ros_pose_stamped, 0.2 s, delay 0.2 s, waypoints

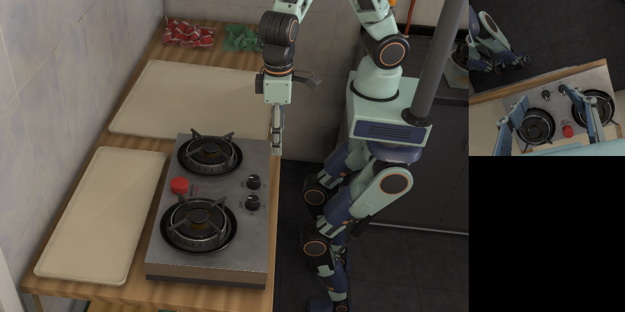R 304 393 1065, -9 0 -100, -2 100 0, 90. Base. Camera 302 1383 1785, 8 -78 -62, -99 -14 5
pose: {position: {x: 0.3043, y: 0.3935, z: 1.0651}, orientation: {x: 0.008, y: -0.999, z: 0.001, w: 0.047}}
gripper: {position: 0.0896}
base: {forward: 0.0000, left: 0.0000, turn_left: 0.000}

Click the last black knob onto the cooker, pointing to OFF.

finished: true
